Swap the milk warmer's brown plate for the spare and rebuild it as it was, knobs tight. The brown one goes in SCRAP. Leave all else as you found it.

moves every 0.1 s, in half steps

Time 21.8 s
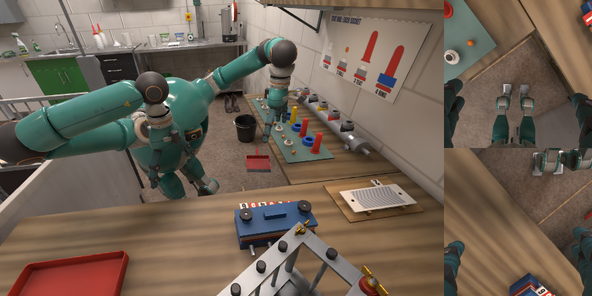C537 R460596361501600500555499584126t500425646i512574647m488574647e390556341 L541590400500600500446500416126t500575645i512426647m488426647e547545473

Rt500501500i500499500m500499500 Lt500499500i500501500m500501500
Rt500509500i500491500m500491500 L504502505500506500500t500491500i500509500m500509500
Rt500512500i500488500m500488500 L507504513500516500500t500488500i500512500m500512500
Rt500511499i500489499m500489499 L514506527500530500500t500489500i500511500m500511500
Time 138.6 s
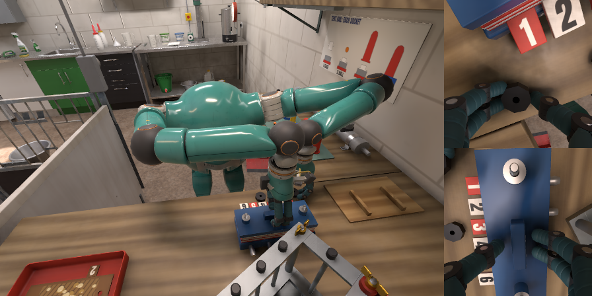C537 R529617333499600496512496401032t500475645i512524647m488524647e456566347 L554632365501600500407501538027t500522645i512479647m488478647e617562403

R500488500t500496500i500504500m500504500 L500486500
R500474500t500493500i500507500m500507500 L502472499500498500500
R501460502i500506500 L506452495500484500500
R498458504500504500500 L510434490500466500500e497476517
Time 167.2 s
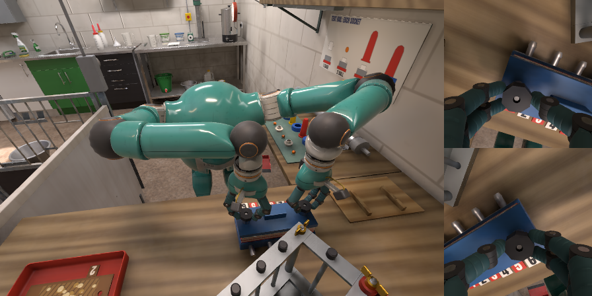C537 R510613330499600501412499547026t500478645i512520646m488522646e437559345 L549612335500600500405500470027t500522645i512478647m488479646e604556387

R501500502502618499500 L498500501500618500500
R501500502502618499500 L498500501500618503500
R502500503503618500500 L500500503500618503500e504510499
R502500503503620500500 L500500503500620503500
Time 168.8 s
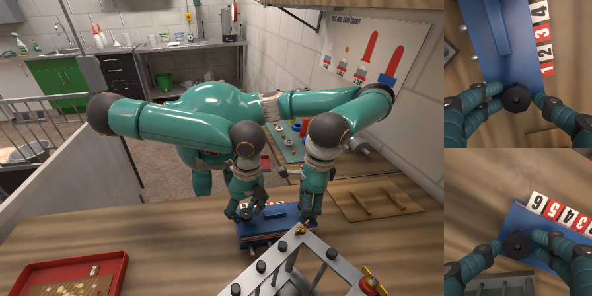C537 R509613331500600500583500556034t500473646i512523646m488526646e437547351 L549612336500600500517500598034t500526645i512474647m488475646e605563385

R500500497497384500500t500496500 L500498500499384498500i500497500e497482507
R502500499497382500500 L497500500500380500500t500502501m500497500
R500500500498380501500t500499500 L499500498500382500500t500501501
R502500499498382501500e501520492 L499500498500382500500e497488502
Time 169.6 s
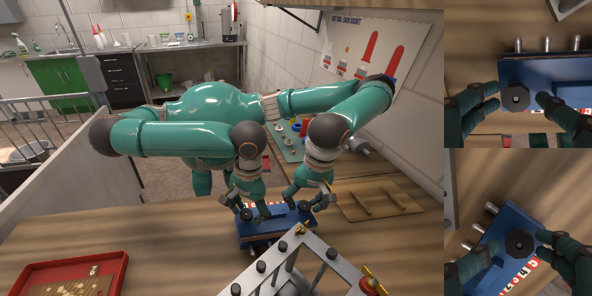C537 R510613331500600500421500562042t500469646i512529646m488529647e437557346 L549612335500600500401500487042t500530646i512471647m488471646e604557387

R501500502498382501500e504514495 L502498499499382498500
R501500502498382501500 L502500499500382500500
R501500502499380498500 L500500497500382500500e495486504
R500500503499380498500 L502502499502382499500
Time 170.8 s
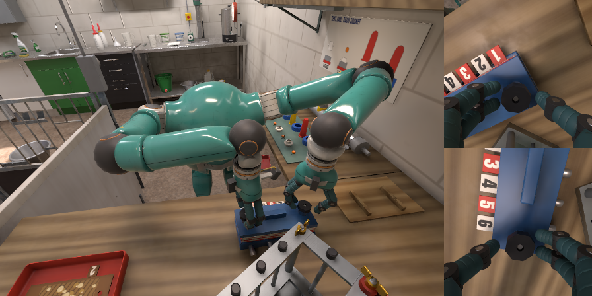C537 R510613332500600499542500409042t500469646i512529646m488529647e437568342 L550612335500600500594500466042t500530646i512471647m488471646e602549390

R499500498499382498500 L498500501500382500500e492482506
R497500500498386501500 L498500501500386500500
R500500500498410501500 L500500503500412500500
R500500500500442500500t500504500i500496500m500496500 L501500502502442499500t500495500i500504500m500504500
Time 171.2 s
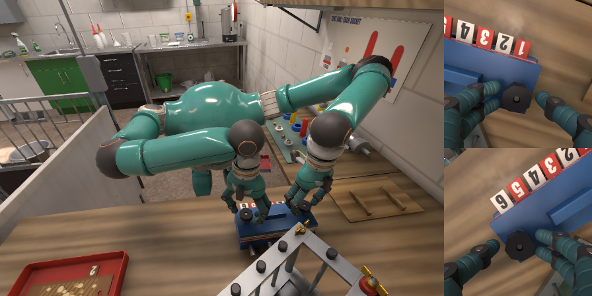C537 R509613331500600499590500457042t500469646i512529646m488529647e437571342 L550612336500600500594500534042t500530646i512471647m488471646e600546391

R500500500500468500500t500512500i500488500m500488500 L500500500502468499500t500488500i500512500m500512500
R499500498500484500500t500512500m500488500 L500500500500484500500t500488500i500512500
Rt500506500i500496500m500496500 Lt500494500i500507500m500511500
Rt500504498i500498499m500498499 Lt500496499i500502499m500501500
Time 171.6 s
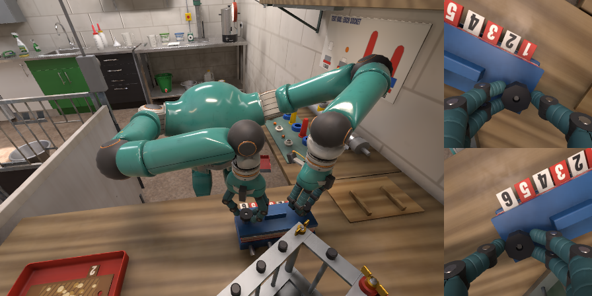C537 R509613331500600500596500472028t500477646i512522647m488522647e437571341 L550612336500600500587500549028t500523647i512478648m488478648e600545391

Rt500508496i500495497m500495497 Lt500492497i500506498m500504498
Rt500510496i500492497m500492497 Lt500488495i500509496m500507496
Ri500493498 Lt500487495i500510497m500509497
Rt500511497i500492498m500491498 Li500510497
R500498500500514500500t500518493i500487496m500486496 L500500500500514500500t500482493i500516495m500514496
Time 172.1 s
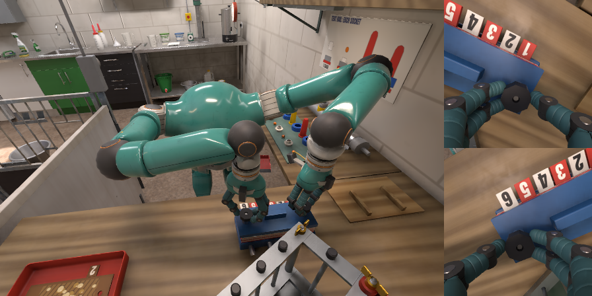C537 R509613331500600500596500472027t500477645i512522646m488522646e437571341 L550612336500600500587500548026t500522646i512478647m488478647e600546391

R501498502500540500500t500526488i500480493m500479493 L500500500500540500500t500473487i500523491m500521492
R501500502500570500500t500527488i500480493m500479492e498486504 L499500498500572500500t500473487e500504497
R501500502500598500500i500480493m500479492 L499498498500598500500t500473487i500524491m500521492
R501498502500612500500 L499498498498612501500
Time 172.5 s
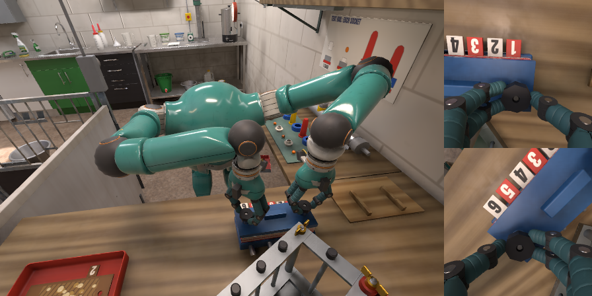C537 R509613331500600499571500430025t500478645i512520646m488521646e437569342 L550612335500600500600500501025t500521645i512478647m488480646e601547390

R501498502503616500500t500521491i500485495m500483494 L499500498498616501500
R501500502503616500500t500519493i500487496m500485495 L499498498500616500500e504510495
R501500502503618500500 L499498498500616500500
R501500502500618500500t500521491i500484494m500482494 L500498500500616500500
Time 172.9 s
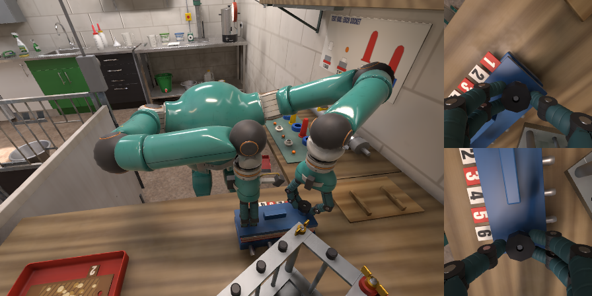C537 R510613331500600500492500400025t500478645i512521646m488522646e437567343 L550612335500600500565500424025t500521645i512478647m488480646e602550389

R503500500501618502500t500524490i500482494m500480493 L500498500498618501500e503514493
R501500502503616500500t500526488i500480493m500478492e499482506 L498500501498618501500
R501500502502618499500 L498498501498618501500
R500500500502616499500i500480492 L498498501500616500500
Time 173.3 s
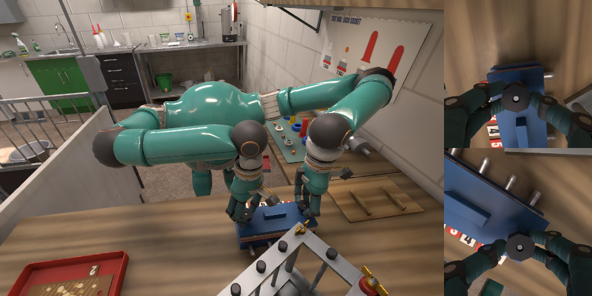C537 R510613331499600499418499443025t500479645i512520646m488522646e437563344 L549612335500600500483500401025t500521645i512478647m488480646e603553388

R501500502503616500500 L500498500500616500500e502510496
R501500502503616500500 L500498500500616500500
R501500502502618499500e496478508 L500498500498618501500
R501500502502616499500 L501498502500616503500
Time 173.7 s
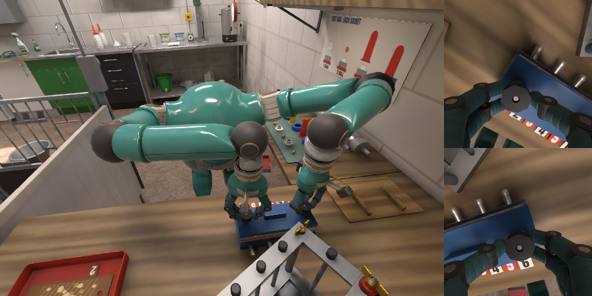C537 R510613330499600500404499526025t500479645i512520646m488521646e437560345 L549612335500600500413500450025t500521645i512478647m488480646e603556387

R501500502502616499500 L501498502500616503500e504508499
R501500502502618499500 L500500500498618501500
R502500503502618499500 L500498500498618501500
R502500503502616499500 L501498502498618501500e502508499
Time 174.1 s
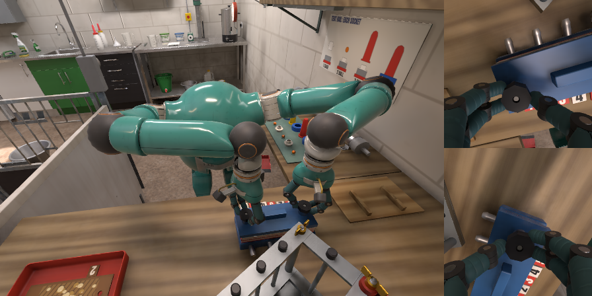C537 R509613330500600500458500591025t500479645i512520646m488521646e436555346 L549612336500600500406500534025t500521645i512478647m488480646e604559386

R502500503502618499500 L500500500501618502500
R502500503502608499500e503476510 L500498500501608502500
R504500502502588499500 L500498500500590503500
R506500501502572499500t500526488i500483494 L500500500498572501500
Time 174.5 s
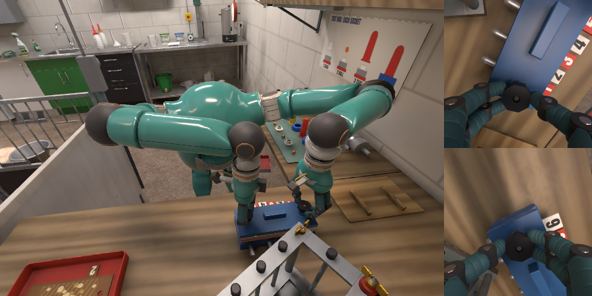C537 R509613331500600500527500596024t500479645i512519645m488521646e436551348 L550612336500600500451500587024t500521645i512478647m488480646e605561386

R504498499502558499500 L500500500500558500500
R504498499500542500500 L497498500501544502500
R504500499500528500500 L497498500501528502500
R504500499499518498500 L497498500500520500500
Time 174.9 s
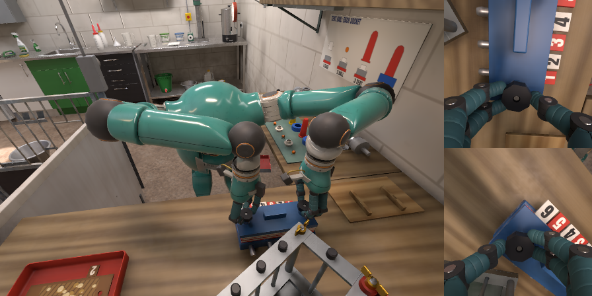C537 R509613331500600500563500578024t500479645i512519646m488521646e437549349 L550612336500600500488500599024t500521645i512478647m488481646e605562386

R504498499499516498500 L497500500500518500500
R504498499500516500500 L497500500501516502500e498494501
R504500499500516500500 L497498500501516502500
R504500499499516498500 L497498500500518500500
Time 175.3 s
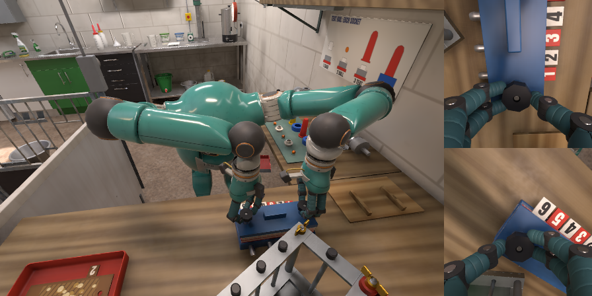C537 R509613331500600500571500570024t500479645i512518646m488521646e437549350 L550612336500600500499500600024t500521645i512478647m488481646e605562386

R504498499499516498500 L497500500500518500500
R504498499500516500500 L497500500500516500500
R505500496500516500500 L497498500500516500500
R503500498500516497500 L498498501501518502500
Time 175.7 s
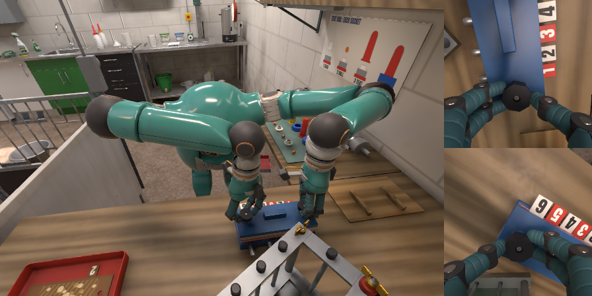C537 R509613331500600500578500562024t500479645i512518646m488521646e437548350 L550612336501600500510500599024t500521645i512478647m488481646e605562386

R503498498500516497500 L498500501501518502500
R503500498500516500500 L496500501500516500500
R503500498500516500500m500477491 L496498501500516500500
R503498498499516498500 L497498502501518502500
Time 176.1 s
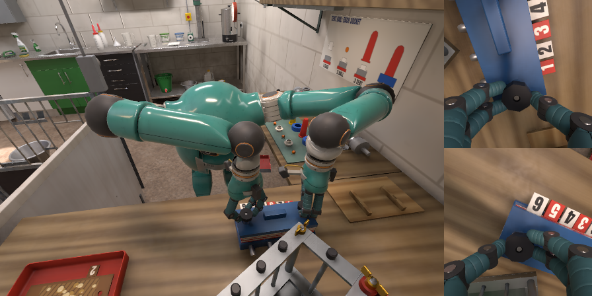C537 R509613331500600500585500553024t500479645i512518646m488521646e437547350 L550612336500600500521500598024t500521645i512478647m488481646e605563385

R503498498499516498500 L497500502501518502500
R503500498500516500500 L497500502500518500500i500525490m500518493
R503500498500516500500 L497498502500518500500
R503498498499514498500 L496498501500514500500
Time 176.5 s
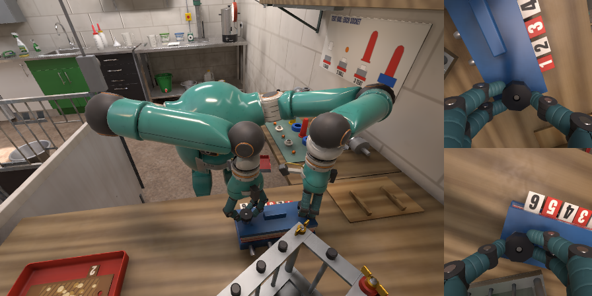C537 R509613331500600500590500543023t500479645i512518646m488521646e437547351 L550612336500600500532500595024t500520645i512477647m488482646e606563385

R500500500500496500500 L500500500500496500500
hold
hold
R500500500500502500500
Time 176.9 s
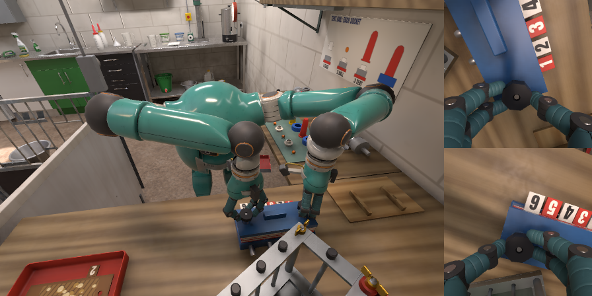C537 R509613331500600501589500545023t500479645i512518646m488522646e437547350 L550612336500600500530500596024t500520645i512477647m488482646e606563386

hold
R502500499500504500500
R500498497498518501500
R502498496498534501500
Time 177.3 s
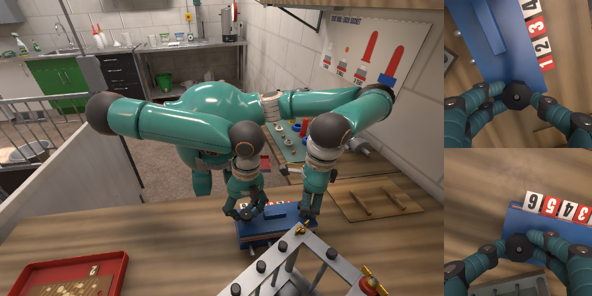C537 R509613331500600500593500537023t500479645i512517646m488522646e437547351 L550612336500600500530500595024t500520645i512477647m488482646e606563386

R502498496498542501500
R501498494498538501500i500486494m500476490
R500500497500494500500 L500500500500500500500
R500500497i500489495m500474490
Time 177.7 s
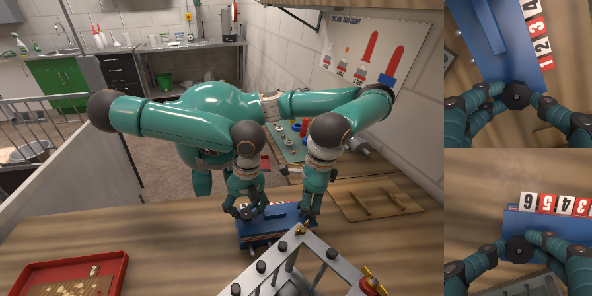C537 R509613332499600500595501530023t500479645i512516645m488523646e438546351 L550612336500600499529501596024t500520645i512477647m488482646e606563386

hold
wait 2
R500500500500500500500
Lt500474488i500526489m500517493
hold
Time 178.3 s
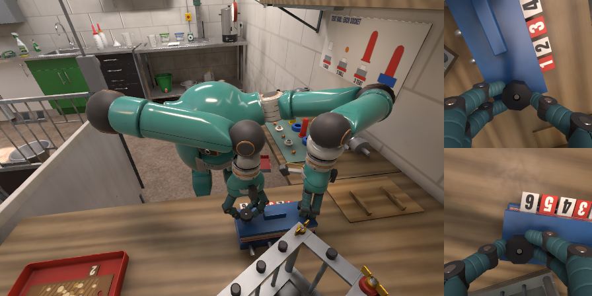C537 R509613332499600500595501530023t500479645i512516645m488523646e437546351 L550612336500600499529501596024t500521645i512477647m488482646e606563386

hold
Rt500522491i500490496m500478492 Lt500478490i500523491m500514494
R502500499t500509497i500496499m500491498 Lt500490497i500510497m500506498
R500500497t500499500i500501500m500501500 Lt500501500i500499500m500499500
R500500497500502500500t500498500i500502500m500502500 Lt500502500i500498500m500498500
Rt500498500i500503500m500503500 Lt500503500i500498500m500497500
Rt500497500i500504500m500503500 Lt500503500i500497500m500497500
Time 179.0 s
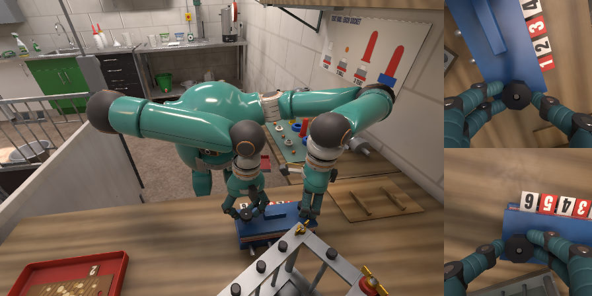C537 R509613332499600500595501530028t500477645i512518646m488525647e438546351 L551612336500600499529501596029t500523645i512475647m488480646e606563386

Rt500489500i500514500m500509500 Lt500510500i500491500m500488500
Rt500486500i500521500m500512500 Lt500514500i500488499m500484500
Ri500516501m500509500 Lt500512500
Ri500508501 Li500495500
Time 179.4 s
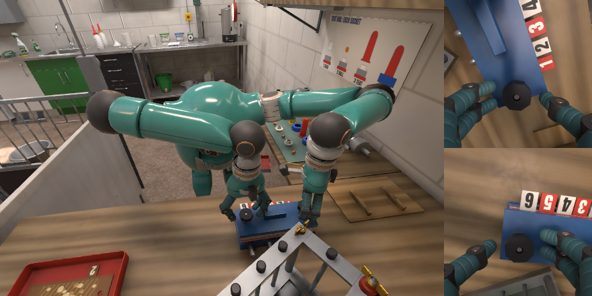C537 R509613332499600500596501529055t500464645i512536646m488536647e438546351 L550612336500600499530500595054t500536645i512464646m488465646e606563386

Rm500502500 Li500498500
hold
Ri500499500
hold
R500498500 L500498500
R500488500 L500488500
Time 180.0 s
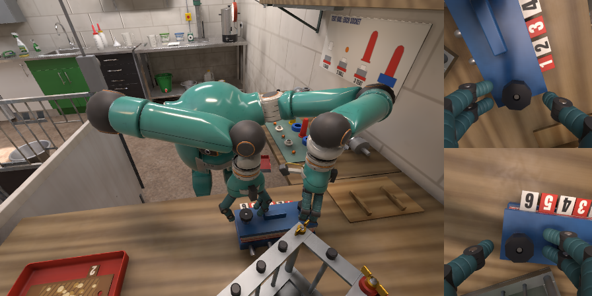C537 R509613332499600500596501529058t500462645i512538647m488537647e438546351 L550612336500600499530500596059t500538645i512462647m488463646e606563386

R500472500 L500474500
R496454501 L504454502
R490440503 L511438505
R461436508 L533434515
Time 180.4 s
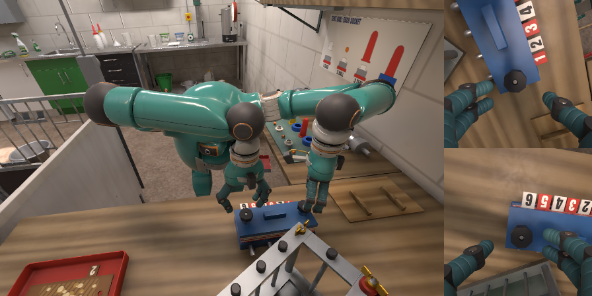C537 R507602332499600500596501529058t500462645i512538647m488537647e436542353 L552601337500600499530501595059t500538645i512462647m488463646e605560386

R429440514 L563442529
R402460519 L588460543
R390480522500500500500 L601480551e551502584
R408494519500500500500 L585494542
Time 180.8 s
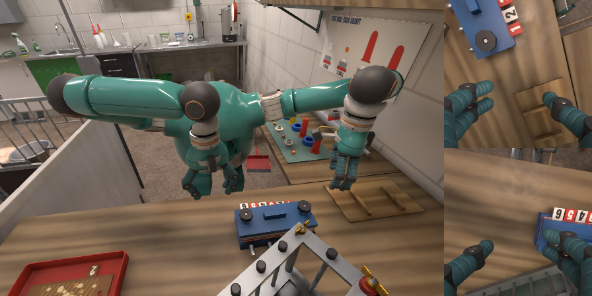C537 R488595336500600500596501529058t500462645i512538647m488537647e417538357 L569594345500600499530501596059t500539645i512462647m488463646e614559400

R438498513 L556498526
R469500505 L528500512
L510502503
hold
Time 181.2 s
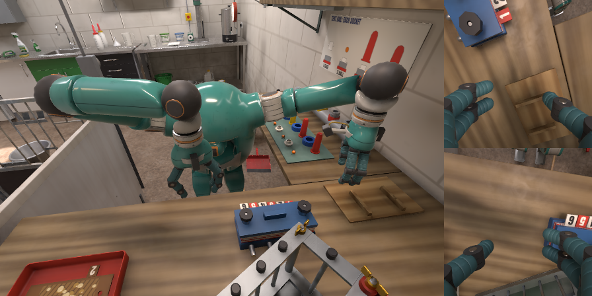C537 R480595337500600500596501529058t500462645i512538647m488537647e408539360 L577594349500600499530501595059t500539645i512462647m488463646e617560407

hold
hold
hold
hold
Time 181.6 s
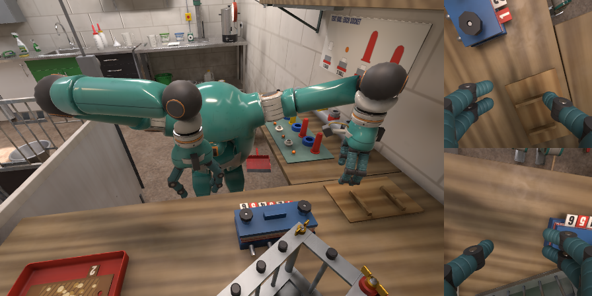C537 R480595337499600500596501529058t500462645i512538647m488537647e409539360 L577594349500600499530500595059t500539645i512462647m488463646e617560407

hold
hold
hold
hold
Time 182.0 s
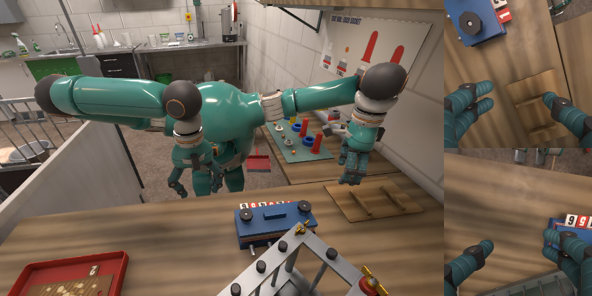C537 R480595337499600500596501529058t500462645i512538647m488537647e409539360 L577594349500600499530500596059t500539645i512462647m488463646e617560407

done
